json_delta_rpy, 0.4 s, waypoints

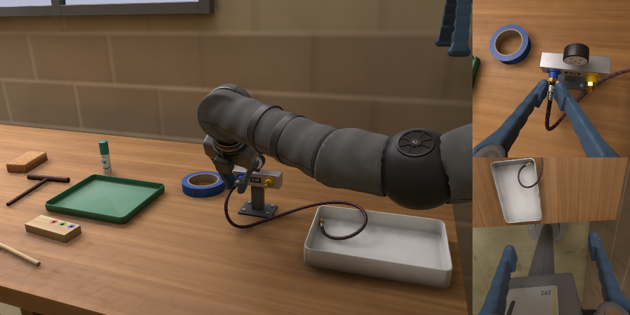R 326 -94 375, 0 0 -100, 5 -100 0, 124. L 727 -13 89, 14 -58 -81, -98 6 -21, 12. Camera 446 814 485, 30 -88 -36, -95 -31 -3

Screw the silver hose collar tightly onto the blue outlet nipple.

{"right": {"position": {"x": 0.4, "y": -0.2, "z": -0.1}}, "left": {"position": {"x": 0.5, "y": 0.5, "z": -3.2}, "rotation": {"roll": -2.4, "pitch": -31.0, "yaw": 0.7}, "grip": 0.00}}
